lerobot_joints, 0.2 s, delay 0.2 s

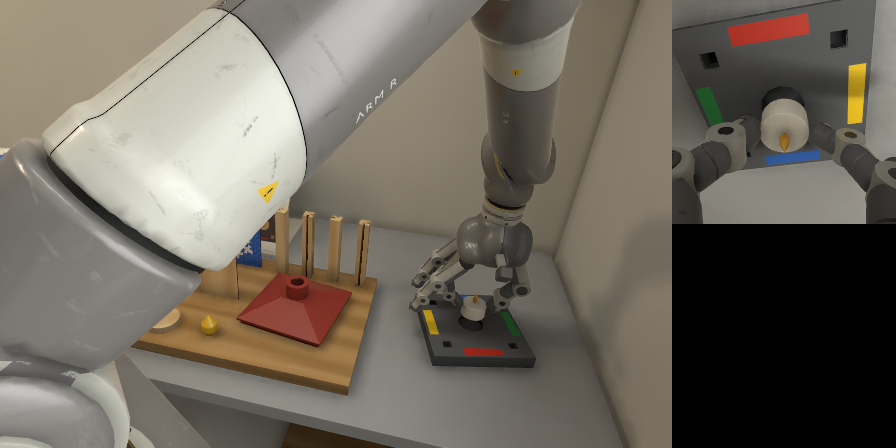R joints 14 47 18 90 -26 46 -126, 698 0 76, 10 7 -99, -52 85 1, 36, tips 0 -30 176, 30 100 174, 0 29 178, -30 100 174. Torso joints 753. Camera 61 -220 537, 67 58 -46, 67 -74 5
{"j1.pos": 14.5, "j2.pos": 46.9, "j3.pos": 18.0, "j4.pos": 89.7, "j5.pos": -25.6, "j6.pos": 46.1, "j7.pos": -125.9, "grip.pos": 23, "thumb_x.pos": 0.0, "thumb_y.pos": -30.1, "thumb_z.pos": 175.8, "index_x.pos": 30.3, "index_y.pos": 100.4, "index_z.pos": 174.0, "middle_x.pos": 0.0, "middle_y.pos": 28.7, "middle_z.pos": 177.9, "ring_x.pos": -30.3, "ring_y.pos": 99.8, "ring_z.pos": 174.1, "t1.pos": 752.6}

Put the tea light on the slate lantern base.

{"j1.pos": 14.3, "j2.pos": 47.8, "j3.pos": 17.6, "j4.pos": 89.8, "j5.pos": -25.7, "j6.pos": 44.4, "j7.pos": -125.1, "grip.pos": 13, "thumb_x.pos": 0.0, "thumb_y.pos": -24.6, "thumb_z.pos": 174.1, "index_x.pos": 30.3, "index_y.pos": 100.3, "index_z.pos": 174.1, "middle_x.pos": 0.0, "middle_y.pos": 20.8, "middle_z.pos": 175.9, "ring_x.pos": -30.3, "ring_y.pos": 99.7, "ring_z.pos": 174.2, "t1.pos": 752.6}
